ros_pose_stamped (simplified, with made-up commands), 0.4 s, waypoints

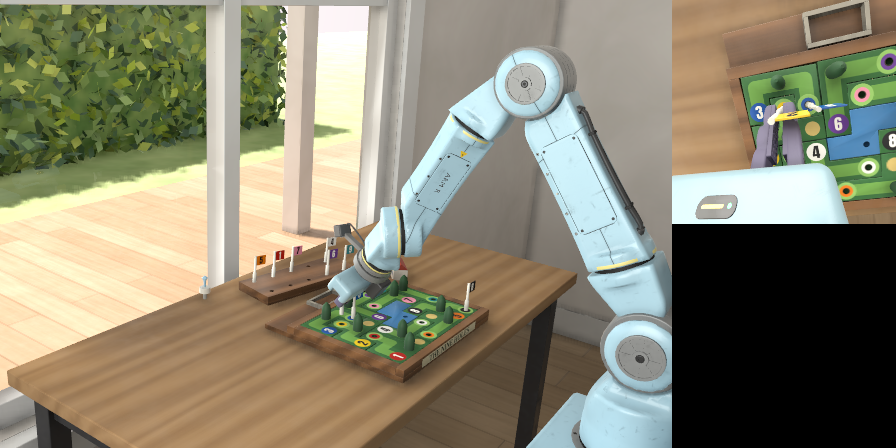R 574 28 858, 58 -5 -81, -1 -100 6, 6. Base. Camera -131 1047 1407, 56 -77 -31, -80 -60 5
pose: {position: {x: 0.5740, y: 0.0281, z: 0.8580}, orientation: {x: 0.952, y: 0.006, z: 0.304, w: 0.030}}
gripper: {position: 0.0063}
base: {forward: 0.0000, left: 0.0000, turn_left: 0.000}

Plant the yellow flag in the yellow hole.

pose: {position: {x: 0.5727, y: 0.0300, z: 0.8460}, orientation: {x: 0.953, y: 0.006, z: 0.302, w: 0.028}}
gripper: {position: 0.0047}
base: {forward: -0.0001, left: 0.0000, turn_left: 0.000}
